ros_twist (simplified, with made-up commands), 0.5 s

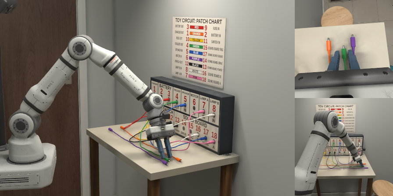R 633 -187 22, 18 -46 -87, -93 -37 1, 21. Base. Camera 327 -1771 592, 14 97 -20, 99 -14 1

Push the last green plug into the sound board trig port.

twist: {linear: {x: 0.000, y: -0.001, z: -0.013}, angular: {x: 0.00, y: 0.01, z: -0.02}}
gripper: {position: 0.000}
cmd_vel: {linear: {x: 0.000, y: 0.000}, angular: {z: 0.000}}
